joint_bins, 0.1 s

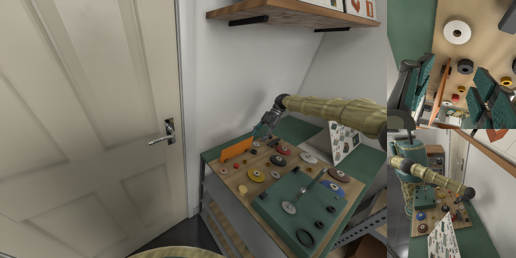R joints 110 6 50 53 -22 -92 58, 859 49 96, -49 25 -84, -46 -89 0, 56. Torso joints 495. Camera 125 47 562, 70 45 -56, 54 -84 0

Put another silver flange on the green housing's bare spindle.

125 127 127 125 128 128 126 127 128
